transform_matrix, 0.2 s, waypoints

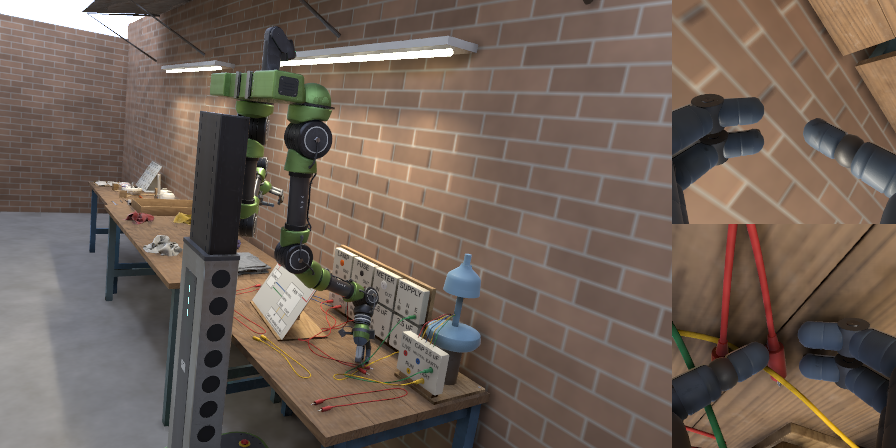R 358 -312 6, 12 -13 -99, 74 67 0, 18, tips 0 -18 130, 12 17 131, -12 17 131. L 360 504 419, 75 -1 -66, -48 69 -55, 24, tips 0 21 130, 12 -20 131, -12 -20 131. Base. Camera -684 -1606 808, 54 82 -19, 84 -52 13
right matrix: -0.665 0.738 0.116 0.358 0.727 0.675 -0.126 -0.312 -0.172 0.000 -0.985 0.006; gripper: 0.018; thumb: 0.000 -0.018 0.130; index: 0.012 0.017 0.131; middle: -0.012 0.017 0.131
left matrix: -0.457 -0.477 0.751 0.360 -0.727 0.687 -0.006 0.504 -0.513 -0.549 -0.660 0.419; gripper: 0.024; thumb: 0.000 0.021 0.130; index: 0.012 -0.020 0.131; middle: -0.012 -0.020 0.131
base: 0.000 0.000 0.000

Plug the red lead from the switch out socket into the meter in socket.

right matrix: -0.664 0.738 0.116 0.369 0.727 0.675 -0.127 -0.311 -0.172 0.000 -0.985 0.005; thumb: 0.000 -0.019 0.130; middle: -0.012 0.016 0.131
left matrix: -0.457 -0.477 0.751 0.360 -0.727 0.686 -0.007 0.504 -0.512 -0.549 -0.660 0.419; index: 0.012 -0.021 0.131
